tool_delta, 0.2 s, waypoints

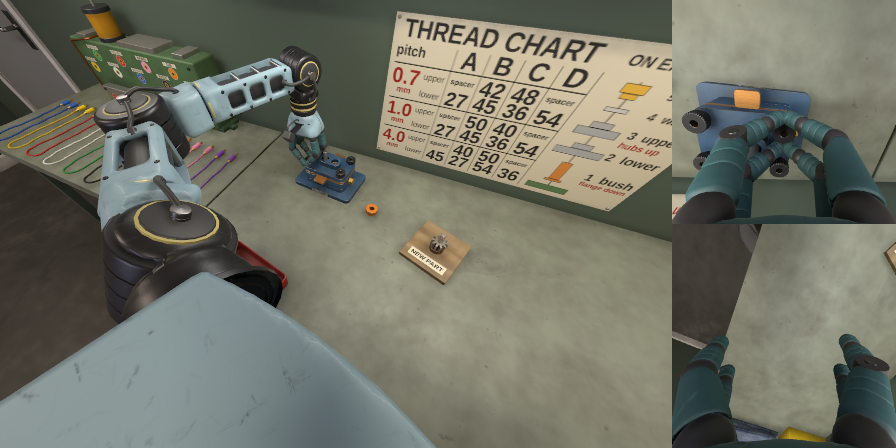R 407 253 -35, -1 100 -1, -4 1 100, 112, tips 19 -66 131, 19 66 131, -19 66 131, -19 -66 131. L -74 434 560, 0 100 0, -92 0 40, 0, tips 19 6 130, 19 -5 131, -19 -6 131, -19 5 131. Base. Head 47 52. Camera 522, 0 79 61, 100 0 0

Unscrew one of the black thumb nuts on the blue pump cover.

R500500500i500500500m500500500r500500500 L500500501500500420501t500498498i500506496m500506496r500494496
